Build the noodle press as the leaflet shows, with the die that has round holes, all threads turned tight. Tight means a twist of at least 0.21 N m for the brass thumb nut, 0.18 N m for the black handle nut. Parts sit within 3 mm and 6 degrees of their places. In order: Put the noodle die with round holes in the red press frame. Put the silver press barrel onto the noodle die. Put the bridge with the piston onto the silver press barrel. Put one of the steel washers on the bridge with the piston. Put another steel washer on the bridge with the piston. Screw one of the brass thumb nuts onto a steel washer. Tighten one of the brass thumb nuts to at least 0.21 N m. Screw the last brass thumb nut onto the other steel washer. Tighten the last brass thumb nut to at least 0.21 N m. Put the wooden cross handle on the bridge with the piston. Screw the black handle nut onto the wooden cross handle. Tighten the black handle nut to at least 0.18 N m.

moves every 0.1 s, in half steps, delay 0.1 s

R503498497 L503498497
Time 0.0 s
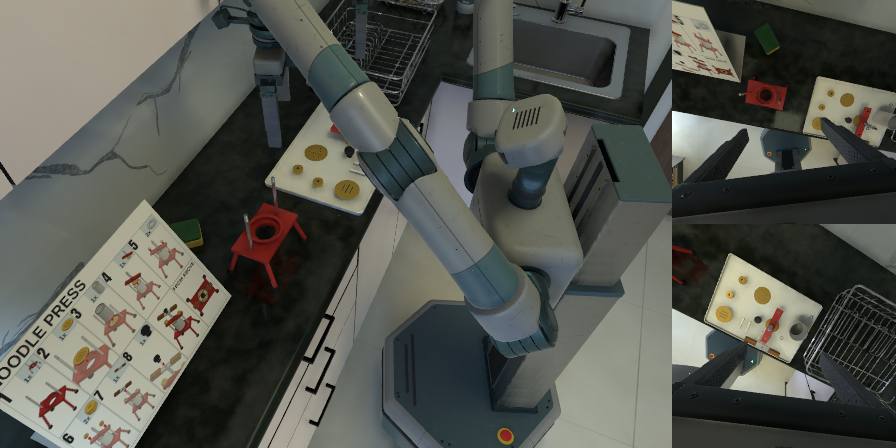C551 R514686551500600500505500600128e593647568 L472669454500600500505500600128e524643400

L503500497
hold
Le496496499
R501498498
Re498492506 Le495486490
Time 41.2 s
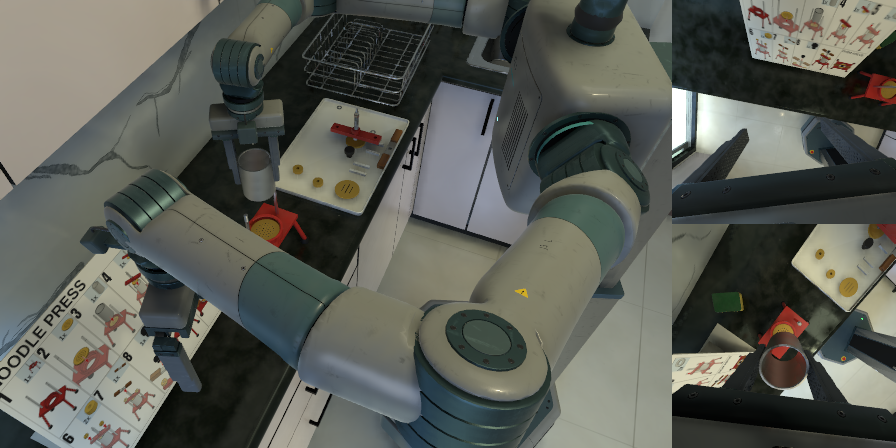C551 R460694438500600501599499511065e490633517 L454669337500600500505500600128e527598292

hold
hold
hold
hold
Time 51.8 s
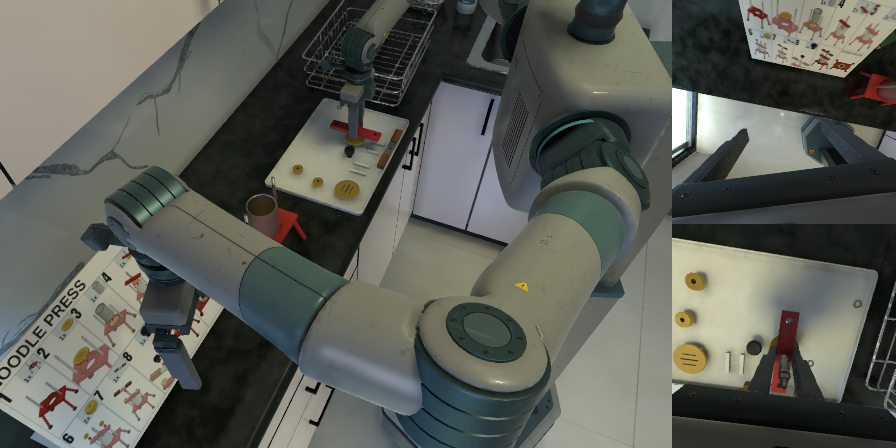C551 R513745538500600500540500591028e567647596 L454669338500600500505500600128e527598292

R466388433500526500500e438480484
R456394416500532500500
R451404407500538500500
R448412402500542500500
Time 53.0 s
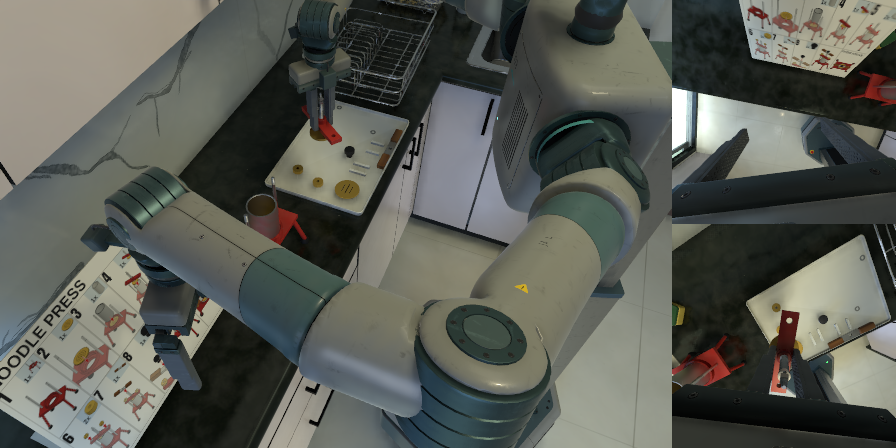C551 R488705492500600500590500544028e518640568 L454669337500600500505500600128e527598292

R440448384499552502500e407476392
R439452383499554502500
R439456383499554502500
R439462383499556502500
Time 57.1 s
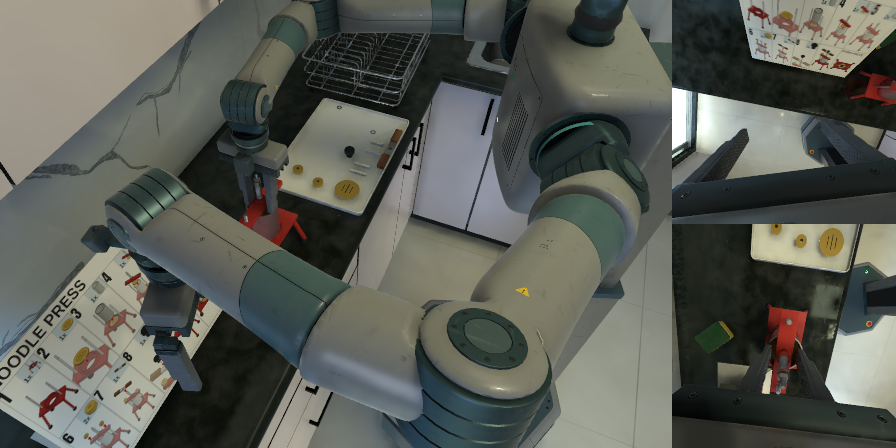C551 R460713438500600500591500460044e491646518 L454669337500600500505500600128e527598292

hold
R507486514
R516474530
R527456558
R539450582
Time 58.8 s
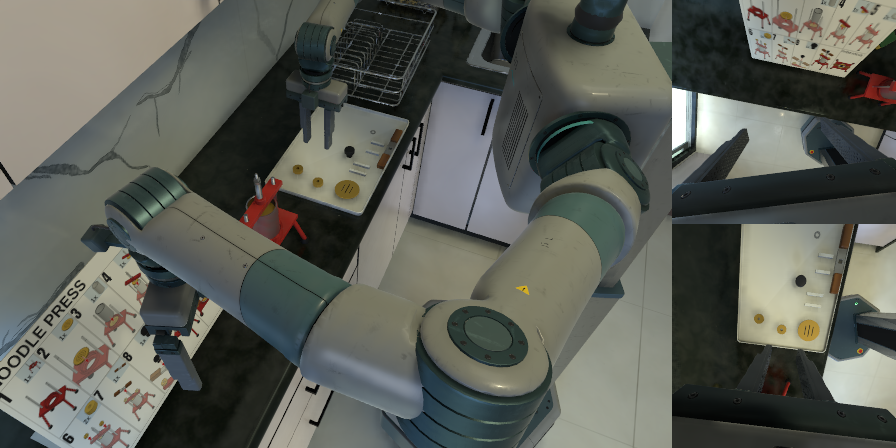C551 R490718494499600500591501460044e521646571 L454669337500600500505500600128e527598292

R572554606
R572556606
R572556606e616496565
R572558606
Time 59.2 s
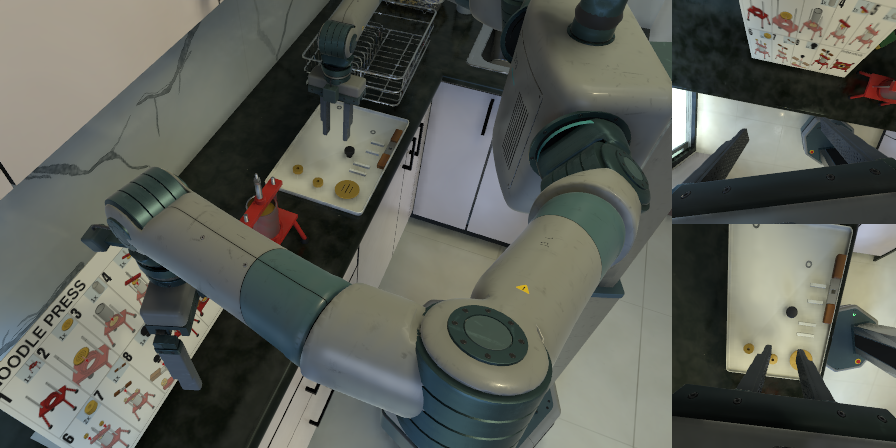C551 R502729514500600500591500460044e545649587 L454669337500600500505500600128e527598292

R573558604
R573560604
R571560603
R572562601
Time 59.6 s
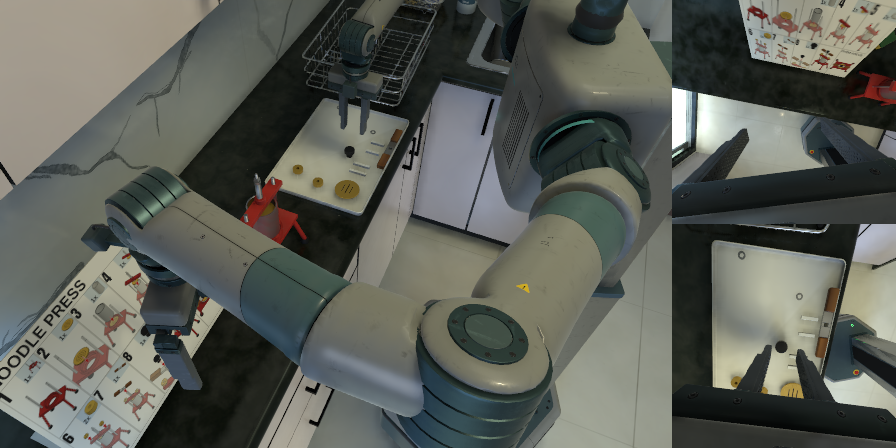C551 R512738529500600500591500460044e560647594 L454669337500600500505500600128e527598292

R569562598
R564562590
R551554572
R536542551
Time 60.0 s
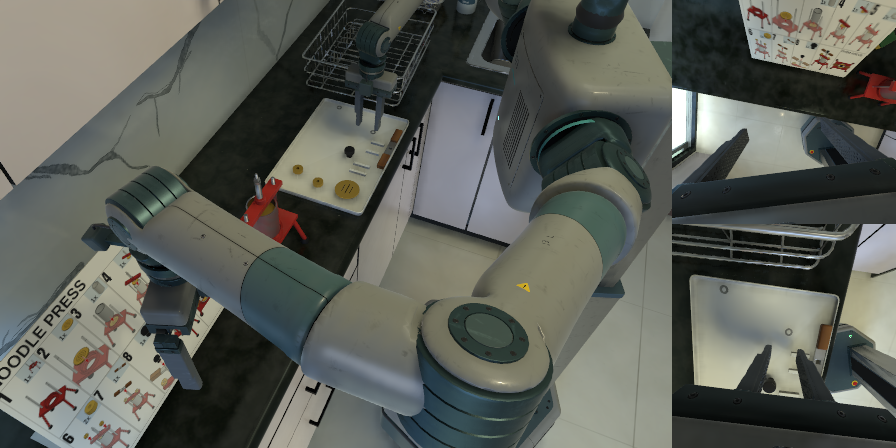C551 R523748545500600500591500460044e577645598 L454669337500600500505500600128e527598292

R521526528
hold
hold
hold
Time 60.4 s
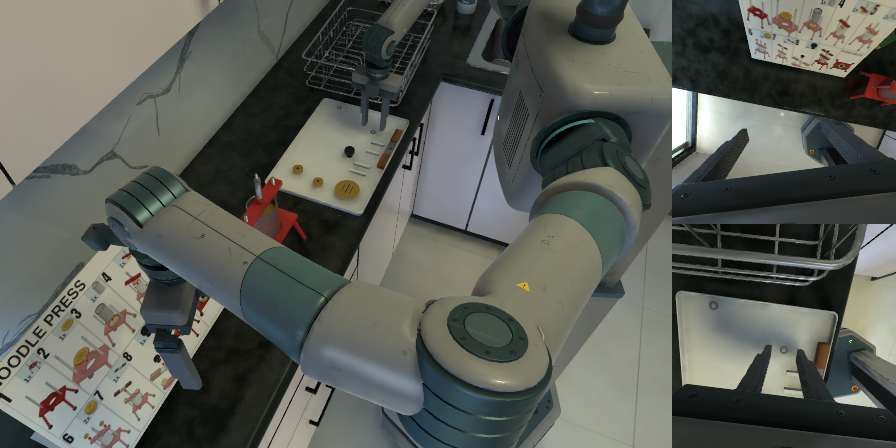C551 R526753550500600500591500460044e582644599 L454669337500600500505500600128e526598293

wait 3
R499498497
R500498496
hold
hold
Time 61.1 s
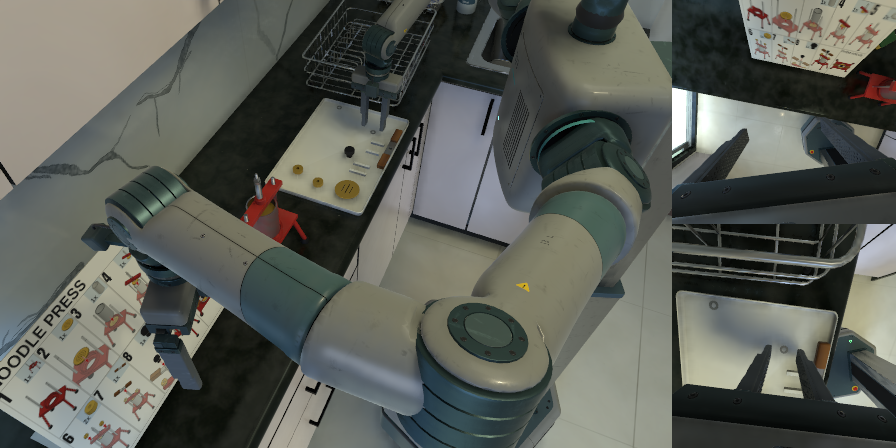C551 R526753550500600500591500459044e582644599 L454669337500600500505500600128e526598293

hold
hold
R503512499500500500481
R503526499
R503532499
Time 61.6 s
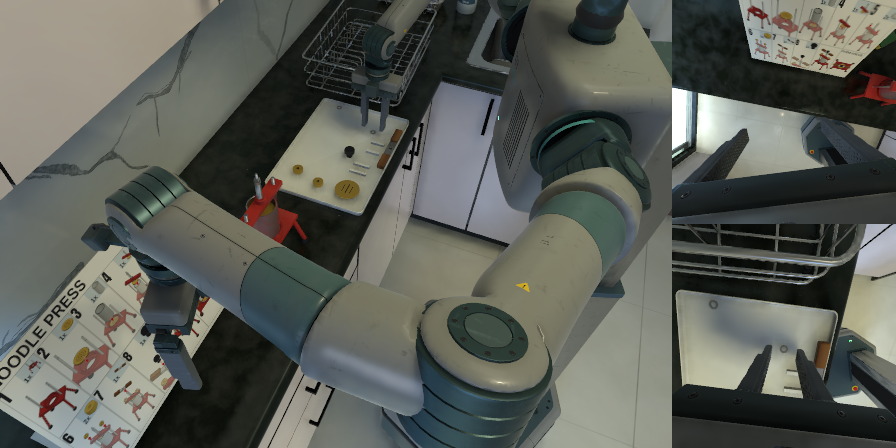C551 R526753550500600500591500460029e582644599 L454669337500600500505500600128e527598293

R502528501
R500516500
hold
hold
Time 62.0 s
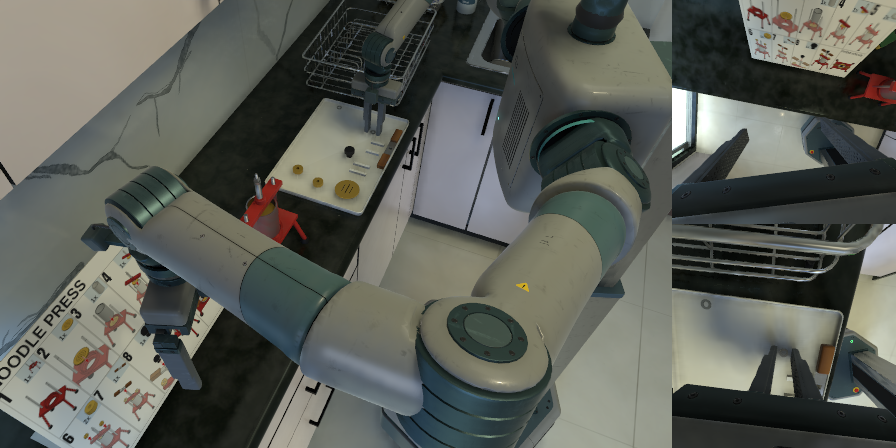C551 R526758550500600500591500459025e580646599 L454669337500600500505500600128e527598293

R503500499
hold
hold
R503500499500500500497
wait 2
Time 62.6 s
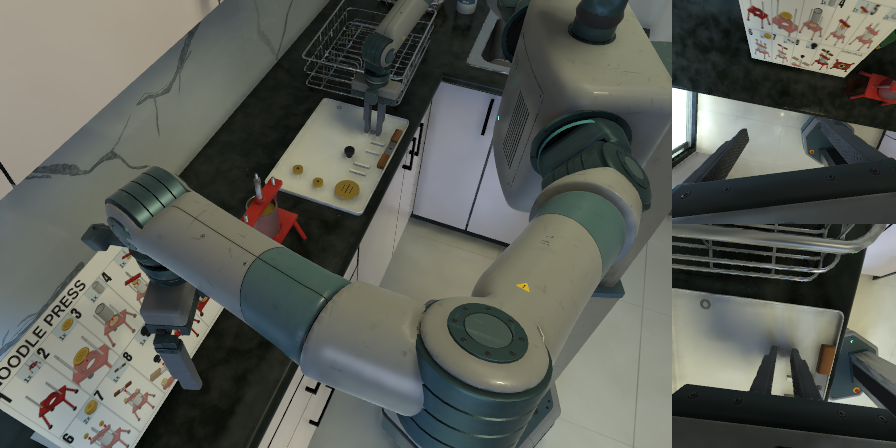C551 R526758550500600500591500459022e580646598 L454669337500600500505500600128e527598293

R502500501500500500497
hold
R502500501500500500497
hold
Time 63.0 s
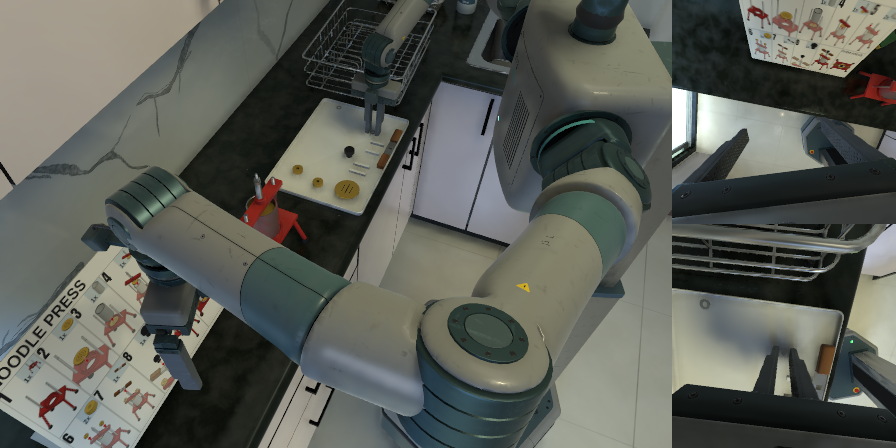C551 R526758550500600500591500459016e580646598 L454669337500600500505500600128e526598293

R503500499500500500497
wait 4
R503500499500500500507
hold
hold
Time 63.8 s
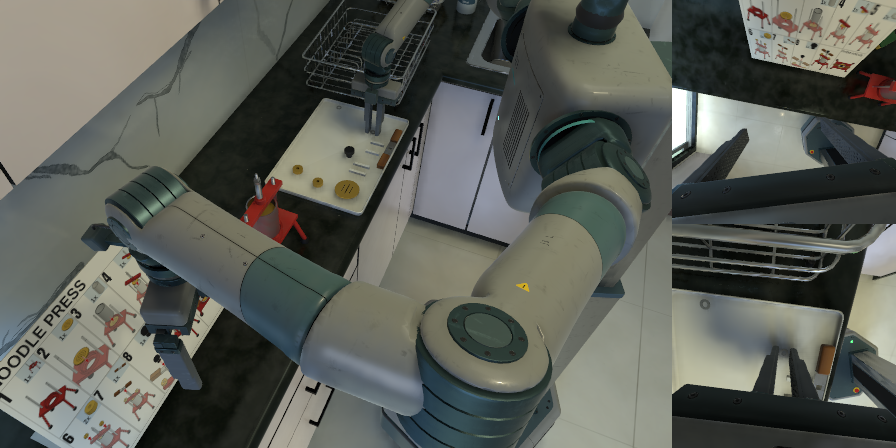C551 R526758550500600500591500459022e580646599 L454669337500600500505500600128e526598293

hold
R502498501500494500500
R502496501500482500500
R500494500500462500500
R501496498500440500500
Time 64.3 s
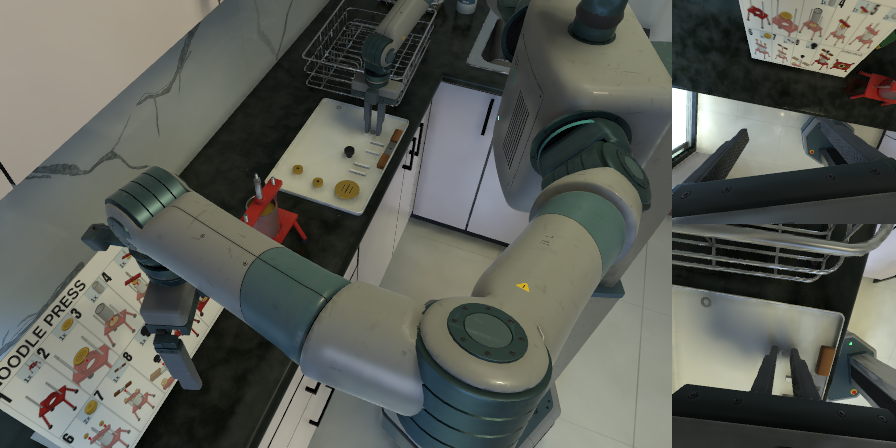C551 R526758550500600500593500464022e580646599 L454669337500600500505500600128e526598293

R501498498500438500500
R503502499500456500500
hold
hold
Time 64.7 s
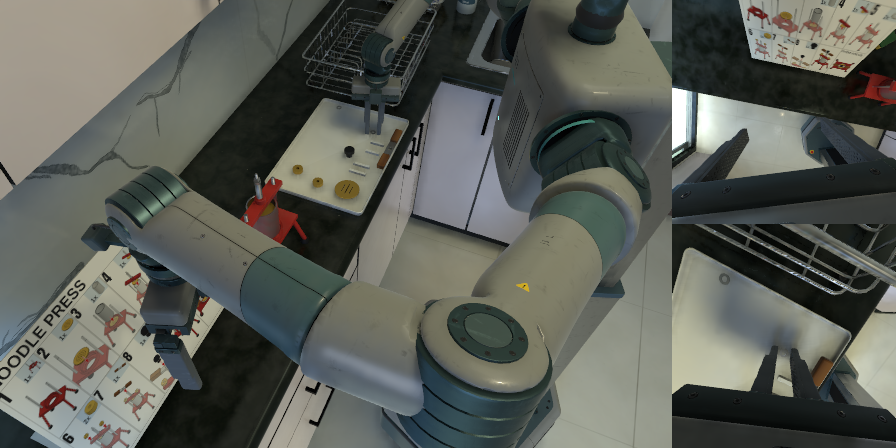C551 R526758550500600500600500494022e580646598 L454669337500600500505500600128e527598293

hold
hold
R503500499500500500497
hold
R503500499500500500497
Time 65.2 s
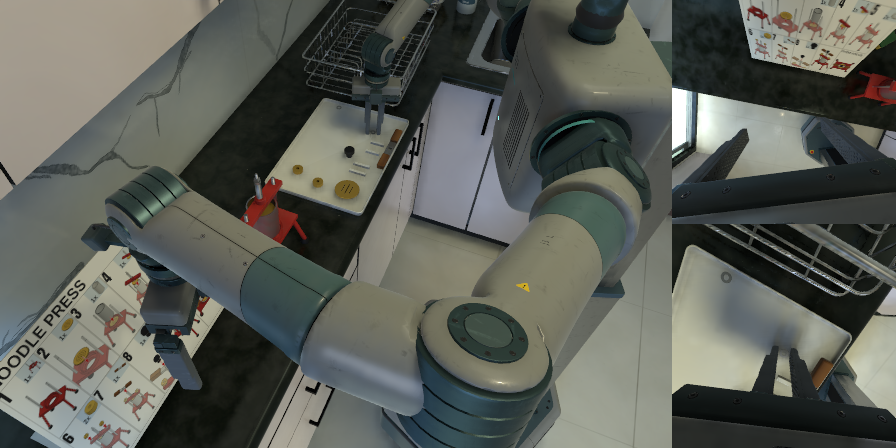C551 R526758550500600500600500495019e580646598 L454669337500600500505500600128e527598293

hold
R503500499500500500497
hold
R502500501500500500497
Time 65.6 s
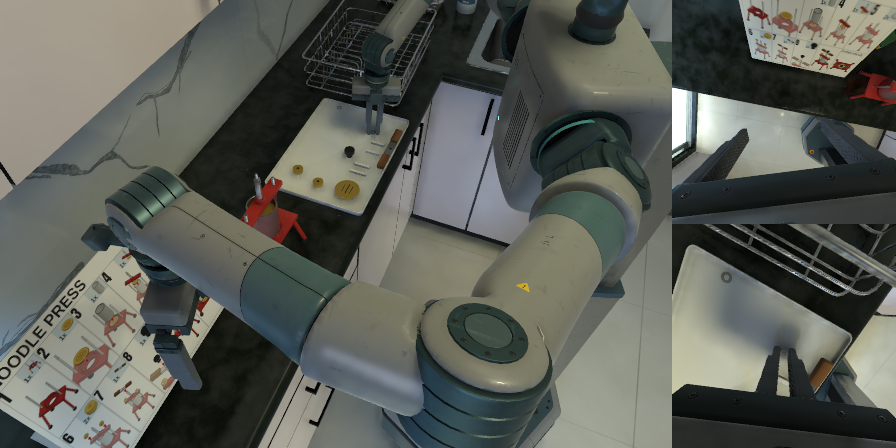C551 R526758550500600500600500495014e580646598 L454669337500600500505500600128e527598293

hold
hold
hold
R501480498
R499458497
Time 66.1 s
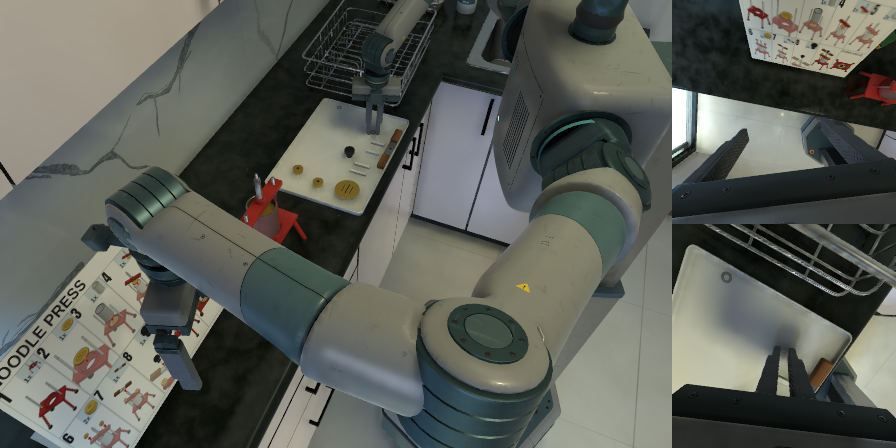C551 R526758550500600500600500495014e580646599 L454669337500600500505500600128e527598293

R493426486
R487404473500502500500
R476392452500504500500e478478500
R464390434e453488494
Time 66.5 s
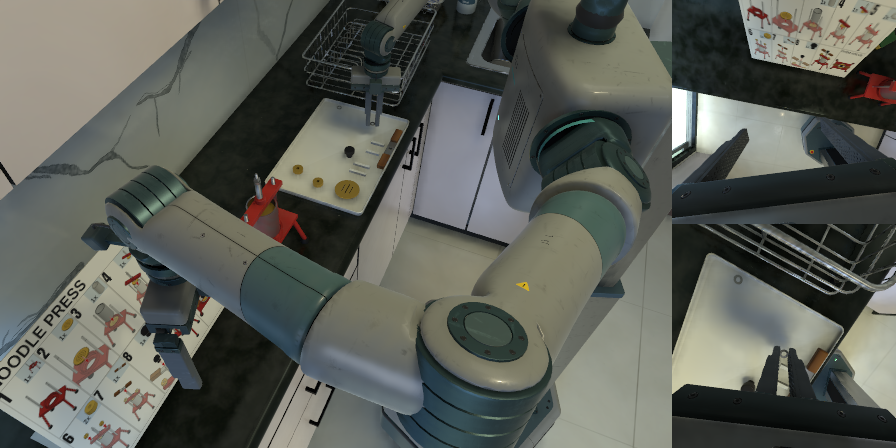C551 R524745546500600500600500494014e581643599 L454669338500600500505500600128e527598293

R452398419500506500500
R448408409500506500500
R443418400500508500500
R442424396500508500500
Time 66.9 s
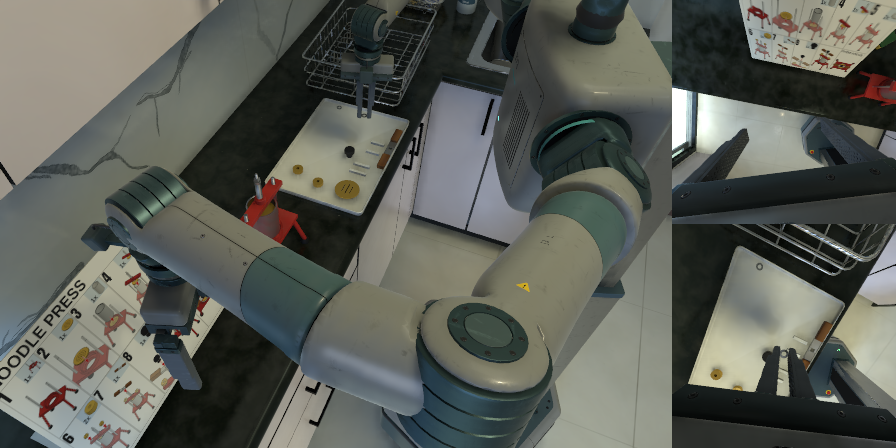C551 R517730534500600500600500491014e573642598 L454669337500600500505500600128e526598293

R440432390500510500500
R441438388500510500500e357502442
R440444384500510500500
R441446382500508500500
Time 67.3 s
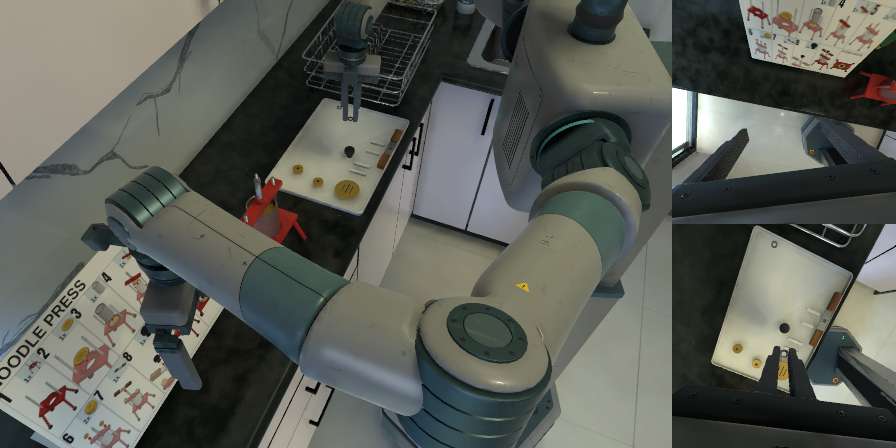C551 R507719516500600500599500486014e552644591 L454669337500600500505500600128e527598293

R442450380500508500500
R443452378500510500500
R445456377498510499500e377492402
R448458376500510500500e382486395
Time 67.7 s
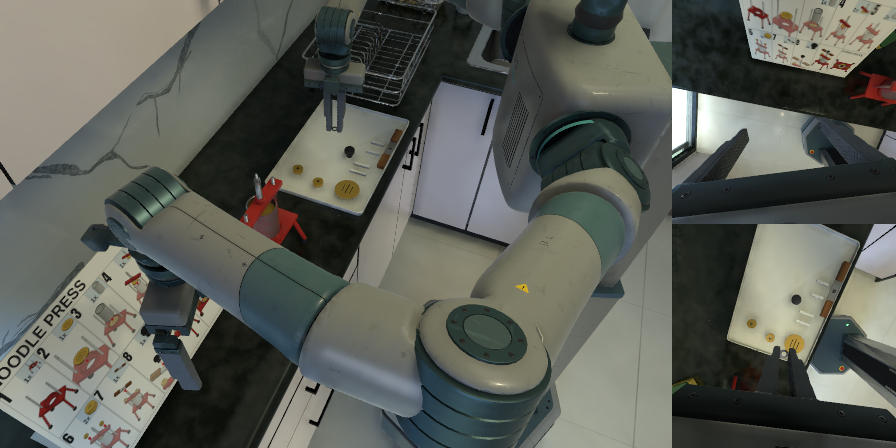C551 R496710494500600501598500480014e524643574 L454669337500600500505500600128e527598292

R451462373499510502500e392486393
R454464372499510502500e398484387
R454466370497510501500
R457468369497510501500
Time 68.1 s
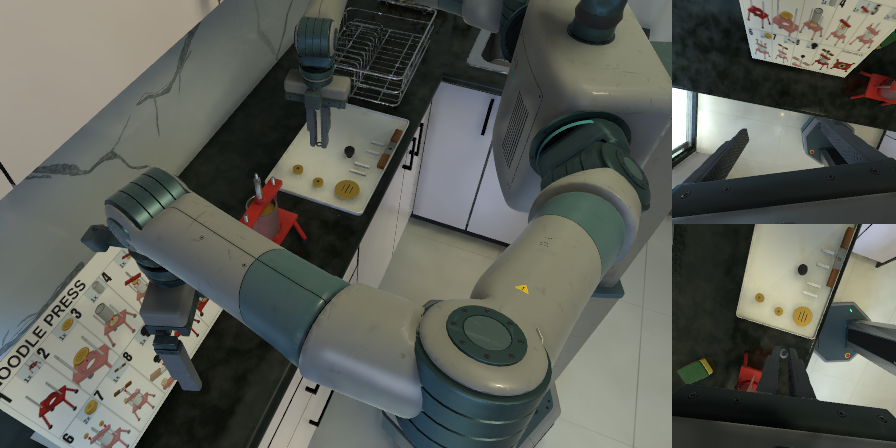C551 R489705476500600501597500475014e511641560 L454669337500600500505500600128e527598292

R462470369500510500500
R462472369499510502500
R462474369499510502500
R457476369499510502500
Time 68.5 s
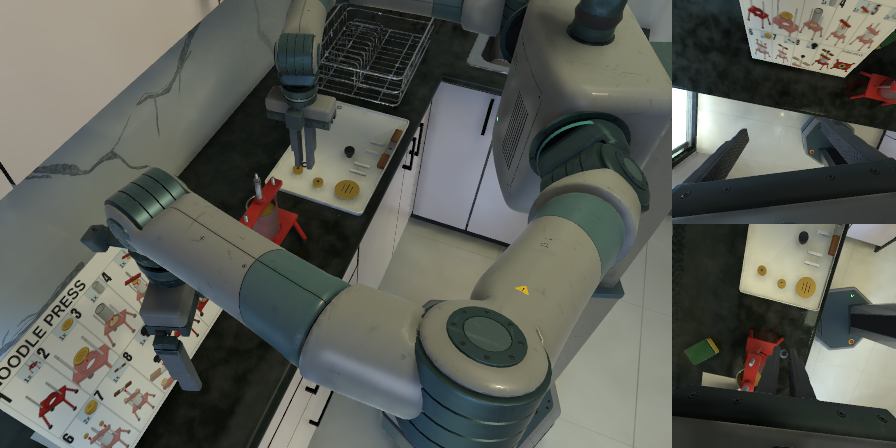C551 R481700451501600501595500468014e495638534 L454669337500600500505500600128e527598292

R451480373499510502500
R440482380499510502500
R426486400497508501500
R410488422497508501500
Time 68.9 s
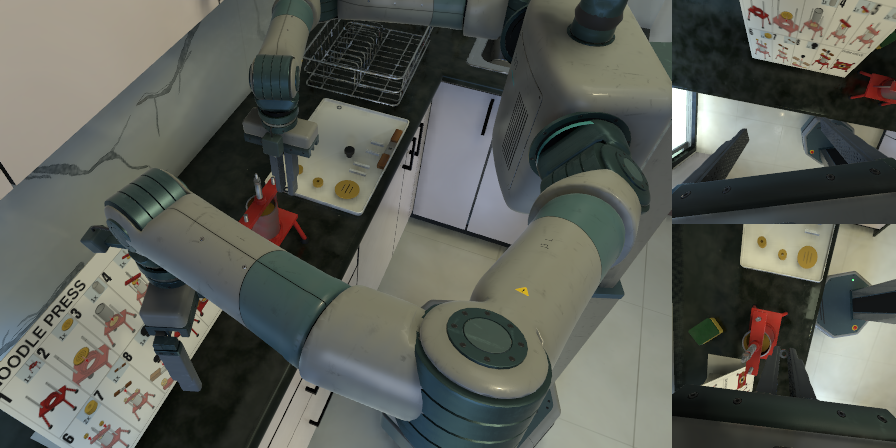C551 R473698433501600501593500464014e490637518 L454669337500600500505500600128e527598292

R404494456
R406500482499506504500
R427506499
R454512508
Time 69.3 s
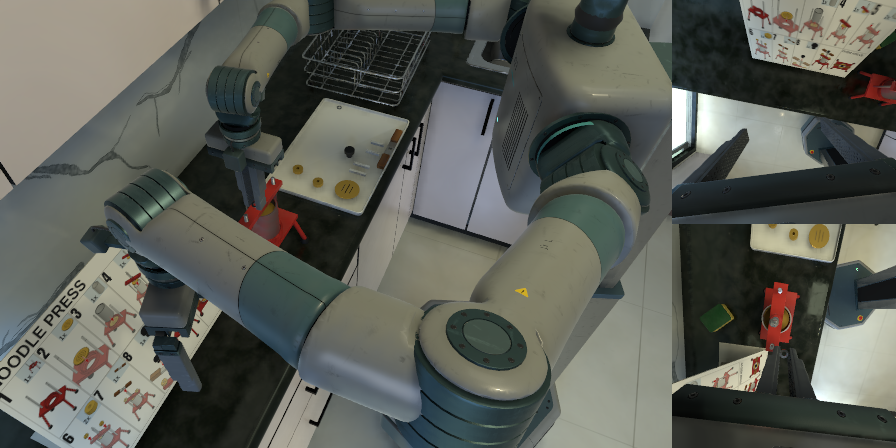C551 R457697424501600500592499460014e488635503 L454669337500600500505500600128e527598292

R477510508
hold
hold
hold
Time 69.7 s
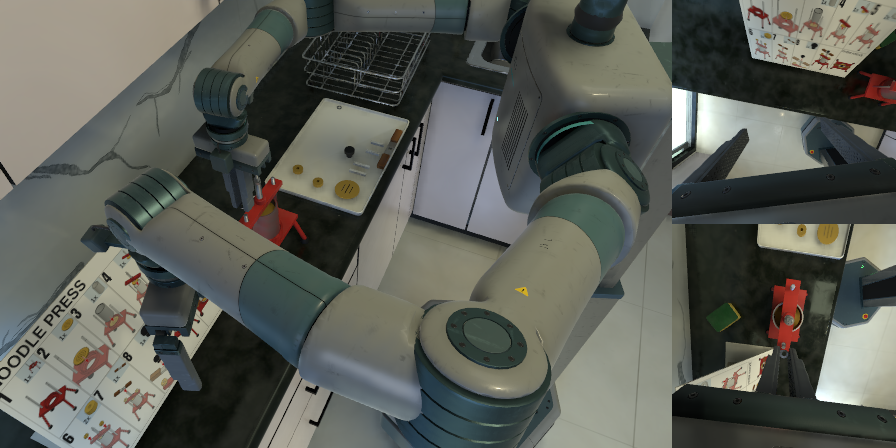C551 R454698425500600500592500460014e488636503 L454669337500600500505500600128e527598292

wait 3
R505498504
R504498506
hold
hold
